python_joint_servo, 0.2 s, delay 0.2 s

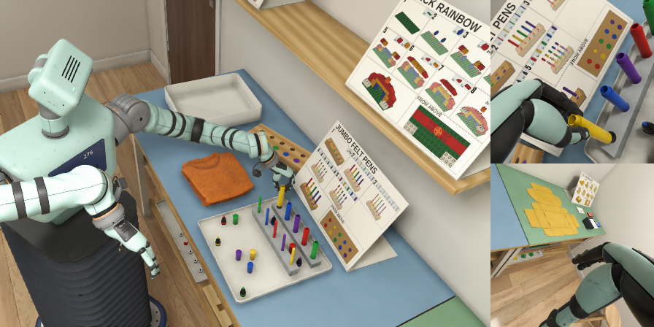R joints 139 71 -104 115 -110 81 -131, 478 -144 1187, 0 0 -100, 100 0 0, 81, tips 13 -10 103, 18 89 104, 3 90 105. L joints 13 52 10 105 61 -103 75, 473 496 898, 0 0 -100, -81 -59 0, 12, tips 13 -26 105, 18 -52 106, 3 -49 105. Torso joints 245. Base. Camera 1005 -553 2064, -41 62 -67, 81 58 5
right.servo_j([2.420, 1.233, -1.811, 2.001, -1.915, 1.411, -2.292])
right.gripper.move(0.081)
right.move_thumb(0.013, -0.010, 0.103)
right.move_index(0.018, 0.089, 0.104)
right.move_middle(0.003, 0.090, 0.105)
left.servo_j([0.234, 0.901, 0.169, 1.839, 1.063, -1.804, 1.305])
left.gripper.move(0.012)
left.move_thumb(0.013, -0.026, 0.105)
left.move_index(0.018, -0.052, 0.106)
left.move_middle(0.003, -0.049, 0.105)
torso.move(0.245)
base.move(0.000, 0.000, 0.000)

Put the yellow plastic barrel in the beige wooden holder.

left.servo_j([0.250, 0.919, 0.182, 1.852, 1.106, -1.851, 1.327])
left.gripper.move(0.000)
left.move_thumb(0.013, -0.032, 0.104)
left.move_index(0.018, -0.050, 0.106)
left.move_middle(0.004, -0.046, 0.104)
